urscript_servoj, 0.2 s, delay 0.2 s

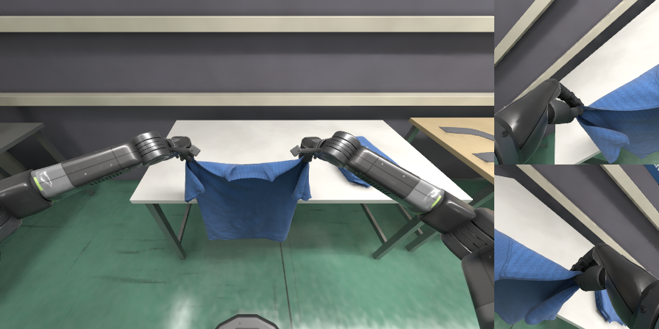R joints 61 45 -60 102 33 -65 51, 587 -207 247, 25 2 -97, 97 5 25, 0, tips 12 46 123, 23 51 126, 2 52 128, -12 47 122, -28 49 109. L joints 77 50 -83 101 38 -56 61, 591 217 247, 26 -2 -97, -96 6 -26, 0, tips 17 -46 124, 23 -55 127, 7 -52 127, -13 -47 122, -27 -49 110. Torso joints 386. Base. Head 0 42. Camera 77 0 685, 74 0 -67, 0 -100 0
servoj([1.0587, 0.7900, -1.0501, 1.7721, 0.5841, -1.1415, 0.8863]) # right
rq_move(255) # right
set_thumb([0.012, 0.046, 0.123]) # right
set_index([0.023, 0.051, 0.126]) # right
set_middle([0.002, 0.052, 0.128]) # right
set_ring([-0.012, 0.047, 0.122]) # right
set_little([-0.028, 0.049, 0.109]) # right
servoj([1.3483, 0.8758, -1.4497, 1.7580, 0.6657, -0.9776, 1.0626]) # left
rq_move(255) # left
set_thumb([0.017, -0.046, 0.124]) # left
set_index([0.023, -0.055, 0.127]) # left
set_middle([0.007, -0.052, 0.127]) # left
set_ring([-0.013, -0.047, 0.122]) # left
set_little([-0.027, -0.049, 0.110]) # left
set_torso([0.386])
set_base([0.000, 0.000, 0.0000])
set_head([0.0015, 0.7323])

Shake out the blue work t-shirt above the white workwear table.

servoj([1.0741, 0.6438, -1.0934, 1.4742, 0.6559, -1.1273, 0.8004]) # right
set_thumb([0.021, 0.082, 0.099]) # right
set_index([0.018, 0.025, 0.112]) # right
set_middle([0.005, 0.035, 0.118]) # right
servoj([1.3377, 0.7164, -1.5149, 1.4638, 0.8029, -0.9495, 0.9700]) # left
rq_move(254) # left
set_thumb([0.021, -0.087, 0.099]) # left
set_index([0.018, -0.027, 0.113]) # left
set_middle([0.005, -0.038, 0.119]) # left
set_little([-0.028, -0.050, 0.110]) # left
set_head([0.0015, 0.7339])
